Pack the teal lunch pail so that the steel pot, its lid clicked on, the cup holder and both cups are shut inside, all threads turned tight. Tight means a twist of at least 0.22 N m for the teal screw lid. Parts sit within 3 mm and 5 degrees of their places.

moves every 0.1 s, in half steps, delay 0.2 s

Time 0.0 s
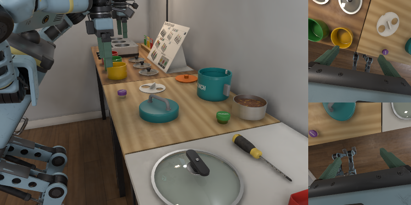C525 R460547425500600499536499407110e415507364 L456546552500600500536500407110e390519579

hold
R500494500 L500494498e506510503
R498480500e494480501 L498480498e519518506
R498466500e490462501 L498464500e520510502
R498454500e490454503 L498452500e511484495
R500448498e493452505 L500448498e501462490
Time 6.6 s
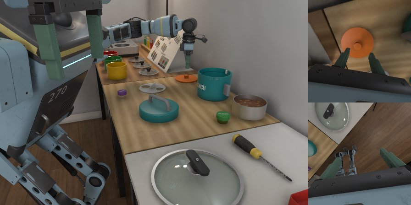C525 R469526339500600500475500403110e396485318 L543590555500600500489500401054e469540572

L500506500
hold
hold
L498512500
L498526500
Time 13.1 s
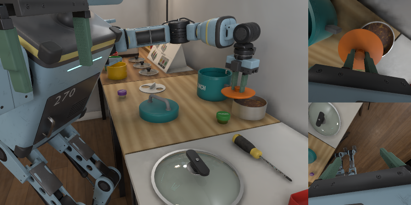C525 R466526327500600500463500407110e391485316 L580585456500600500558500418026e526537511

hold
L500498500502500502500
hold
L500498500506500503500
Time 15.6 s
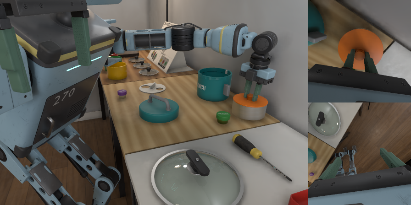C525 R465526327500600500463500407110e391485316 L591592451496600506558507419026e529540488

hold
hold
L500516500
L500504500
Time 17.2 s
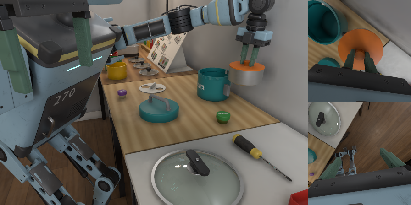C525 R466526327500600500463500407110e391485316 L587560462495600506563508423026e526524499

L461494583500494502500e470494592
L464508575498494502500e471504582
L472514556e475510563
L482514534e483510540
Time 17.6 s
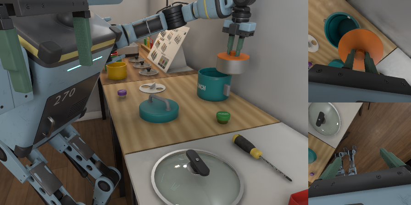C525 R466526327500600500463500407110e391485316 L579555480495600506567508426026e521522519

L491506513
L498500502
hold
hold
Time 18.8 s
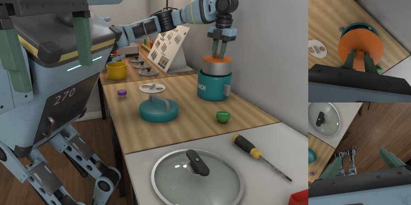C525 R466526327500600500463500407110e391485316 L568564499495600505568507427026e512528540

L498564500
L498560500
L498554500
L498542500
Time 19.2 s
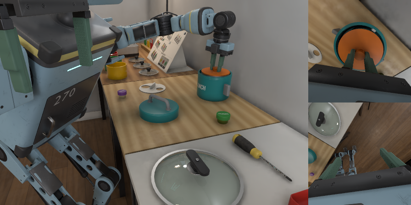C525 R466526327500600500463500407110e390485316 L568577499494600505568507427026e510533543

L498526500
L500514500
L500506500
hold
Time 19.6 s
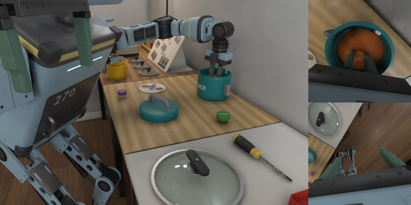C525 R466526327500600500463500407110e390485316 L567588499494600505568507427026e510536544

hold
L500498500
hold
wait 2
L500496500
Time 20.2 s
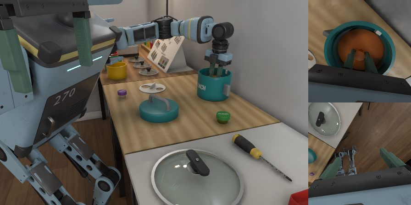C525 R466526327500600500463500407110e390485316 L567588499494600505568507427026e510537544

hold
hold
hold
L500496500500500500516
L500500500
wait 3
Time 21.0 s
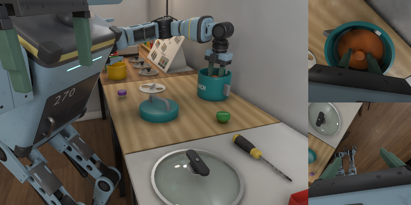C525 R466526327500600500463500407110e390485316 L567588499495600505568507427042e510537544

hold
L500488500
L500470500
L500444498498500498500
L502428498495500495500
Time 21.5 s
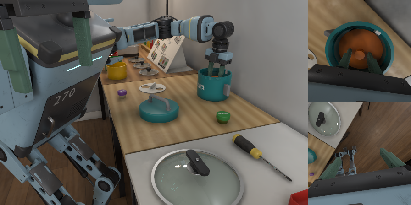C525 R466526327500600500463500407110e390485316 L567587499494600505568507427042e510537544

L502438498493500493500
L502458498493500493500
L502480500
hold
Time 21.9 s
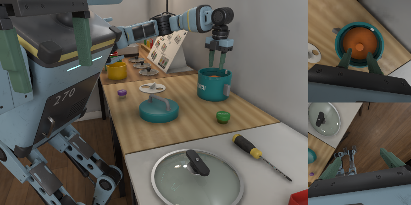C525 R466526327500600500463500407110e390485316 L567573499499600501568502427042e509533545

hold
hold
L500500500 B499501501
B492505506
B481512516
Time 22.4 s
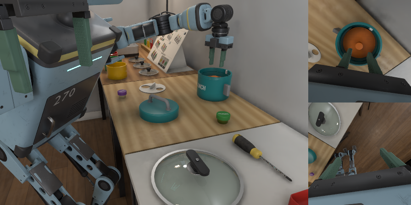C525 R466526327500600500463500407110e390485316 L568572499500600500568500427042e509533545

B469520525
B461525531
B459526532
B465522528
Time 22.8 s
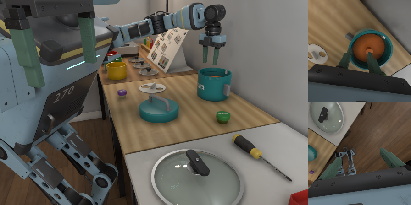C525 R466526337499600500467500406110e391485323 L560572512499600501571501430042e499533557

B476515519
L503500494500500500500 B490506509
hold
L505502493
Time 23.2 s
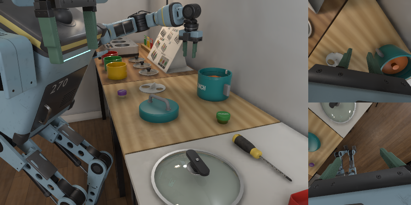C525 R463525357500600499474499403110e390485337 L543571540500600500577500436042e478533579

hold
hold
hold
hold
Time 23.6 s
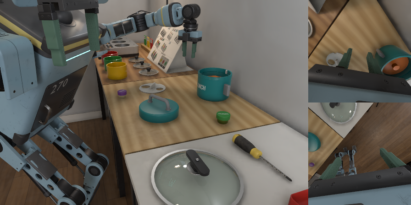C525 R464526357499600500475500403110e390485337 L542572541500600500577500436042e478533579

hold
L483502494500498500500
L462504486500496500500
L437510477500492500500
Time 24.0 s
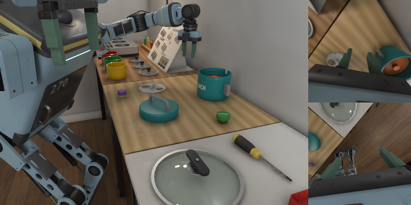C525 R463526358500600500475500403110e390485337 L542572541500600500577500436042e478533580

L414518468500488500500
L399526461500486500500
L393532460498482500500
L393540460498480502500
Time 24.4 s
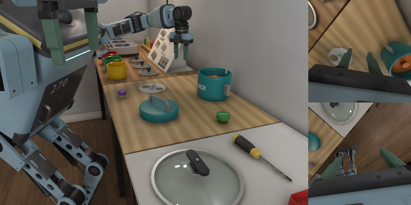C525 R463526358500600500475500403110e390485337 L529574536500600500581500441042e472535585

L397546462500482502500
L407556465500484502500
L424562471498486502500
L456556485
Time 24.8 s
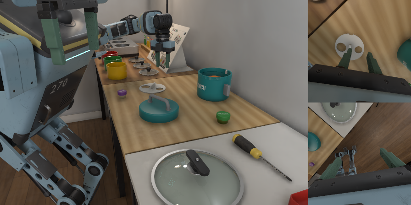C525 R463526358500600500475500403110e390485337 L506583528501600501588500453042e463539591

L483542494500498500500
L496524498
hold
hold
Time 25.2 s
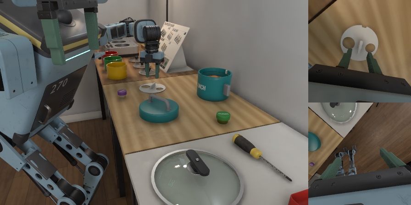C525 R463526358500600500475500403110e390485337 L495594524500600500591500459042e461542592

hold
L500500500
L500502500
L502512502
L506526501
L506536501
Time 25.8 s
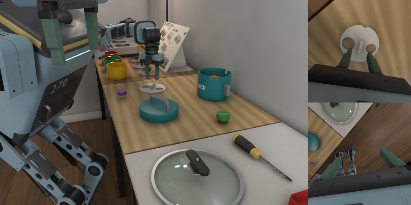C525 R463526358500600500475500403110e390485337 L495596524500600500591500459042e461542592

L502542502e504500500
L500536500
L500524500
L498514500
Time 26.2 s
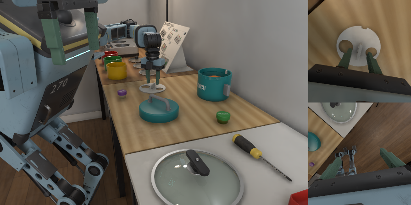C525 R463526358500600500475500403110e390485337 L496603524500600501591500459042e461543592

hold
hold
L500498500500500500460
L500498500500500500460
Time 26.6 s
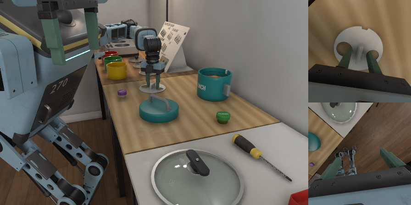C525 R463526358500600500475500403110e390485337 L496607524500600500591500459042e461543592

L500500500500500500461
hold
hold
hold
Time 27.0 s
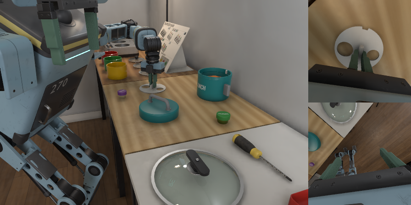C525 R463526358500600500475500403110e390485337 L496606524500600500591500459010e461543592

L500498500
L502482500500502500500
L506462497500504500500
L519436492500508500500
L539416487500514500500
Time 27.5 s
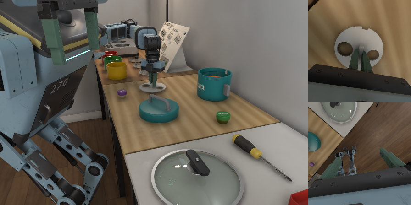C525 R463526358500600500475500403110e390485337 L496604524500600500591500458009e461543592

L562412479500520500500
L579418473500524500500
L589428469500528500500e562462448
L595438467500530500500
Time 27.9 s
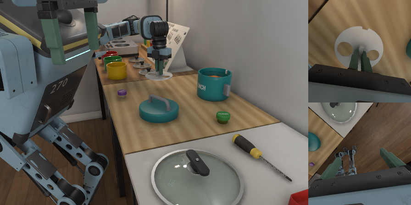C525 R463526358500600500475500403110e390485337 L506586520500600500585500447009e467539588

L601446466500530500500
L605454466500530498500
L608462463500532498500
L608472463502530498500e555478417
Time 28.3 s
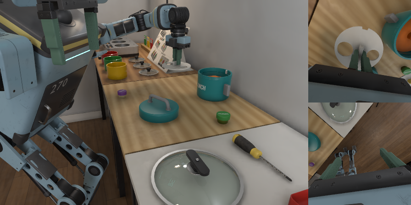C525 R463526358500600500475500403110e390485337 L528572513499600500570500429009e481532576

L608482463502528498500e552480409
L608490463500526498500e549490402
L601512466500522498500e545502400
L591534471502518498500e535512403
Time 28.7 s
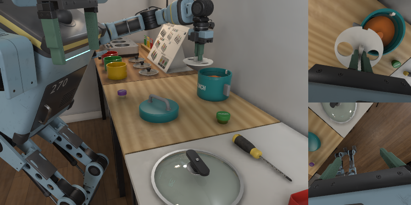C525 R463526358500600500475500403110e390485337 L551566504499600500552500415009e494527557

L558544483502510496500
L524544495502504498500
L506526503500502498500
L500512502
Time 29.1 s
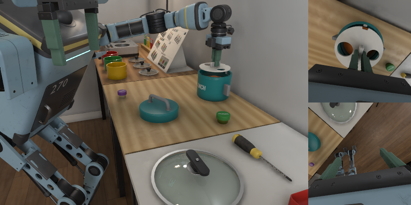C525 R463526358500600500475500403110e390485337 L567573499500600500542500409009e501529538

L500502500
hold
hold
hold
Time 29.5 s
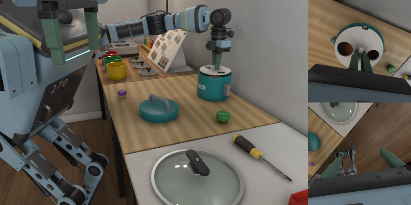C525 R463526358500600500475500403110e390485337 L568575499500600500542500409009e502531538

L500502500
L500506498
L502508498
L500508500
L500510500
L500510500
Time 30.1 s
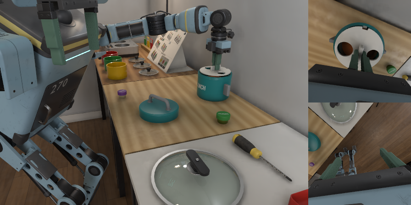C525 R463526358500600500475500403110e390485337 L568576499500600500542500409009e502531538

L500510500
L500510500
L500510500
L500508500
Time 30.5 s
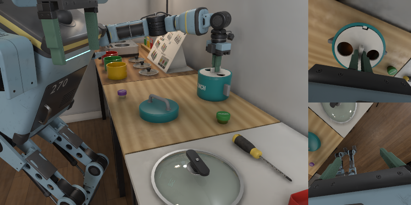C525 R463526358500600500475500403110e390485337 L568578499500600500542500409009e502532538

L500508500
L500510502
L500510502
L500510500
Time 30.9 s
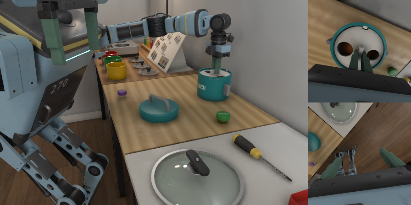C525 R463526358500600500475500403110e390485337 L568580499500600500542500409009e502534538

hold
L500500500
hold
hold
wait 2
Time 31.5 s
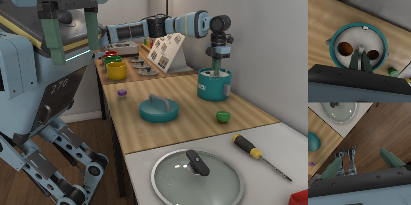C525 R463526358500600500475500403110e390485337 L568581499500600500542500409009e502534539

hold
L500500500500500500540
L500500498500502500540
L500500498500502500540
L500500500500500500540
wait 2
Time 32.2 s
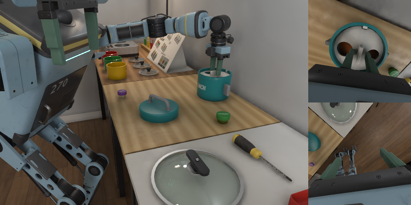C525 R463526358500600500475500403110e390485337 L568581499500600500541500409039e502534538

hold
hold
L500492500
L500480500
L500466500
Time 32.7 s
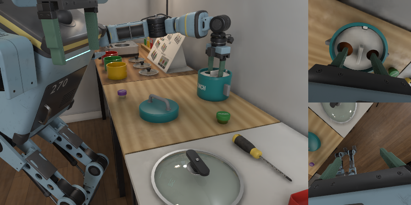C525 R463526358500600500475500403110e390485337 L568581499500600500541500409064e502534539

L500458500
L500462498502500502500
L500474498
hold
